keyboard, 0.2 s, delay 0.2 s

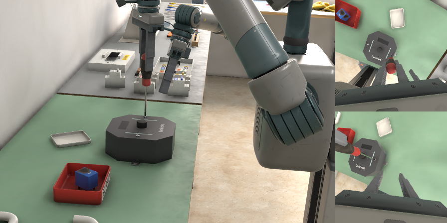R 11 537 1680, -27 91 -31, -6 31 95, 58. L -46 425 1566, 0 100 0, -45 0 89, 28. Base. Camera 1512, 2 34 94, 100 -5 0

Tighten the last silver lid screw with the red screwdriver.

L> a1 e24 x28
